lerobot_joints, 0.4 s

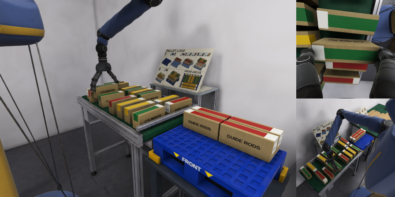R joints 81 33 -115 115 -66 -20 15, 580 -124 118, 1 0 -100, -90 43 -1, 152, tips 0 -97 173, 15 97 174, -15 96 174. Torso joints 920. Base. Camera -343 -879 372, 87 39 -30, 41 -91 -2
{"j1.pos": 80.9, "j2.pos": 32.8, "j3.pos": -114.6, "j4.pos": 114.6, "j5.pos": -65.7, "j6.pos": -19.7, "j7.pos": 14.9, "grip.pos": 100, "thumb_x.pos": 0.0, "thumb_y.pos": -96.8, "thumb_z.pos": 173.1, "index_x.pos": 15.2, "index_y.pos": 96.5, "index_z.pos": 174.1, "middle_x.pos": -15.2, "middle_y.pos": 96.3, "middle_z.pos": 173.9, "t1.pos": 920.1, "forward.pos": 0.0, "left.pos": 0.0, "turn_left.pos": 0.0}

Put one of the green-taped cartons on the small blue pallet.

{"j1.pos": 87.1, "j2.pos": 38.8, "j3.pos": -112.8, "j4.pos": 123.5, "j5.pos": -70.3, "j6.pos": -15.8, "j7.pos": 26.2, "grip.pos": 100, "thumb_x.pos": 0.0, "thumb_y.pos": -64.8, "thumb_z.pos": 182.8, "index_x.pos": 15.2, "index_y.pos": 69.4, "index_z.pos": 182.8, "middle_x.pos": -15.2, "middle_y.pos": 73.7, "middle_z.pos": 181.5, "t1.pos": 920.3, "forward.pos": 0.0, "left.pos": 0.0, "turn_left.pos": 0.0}
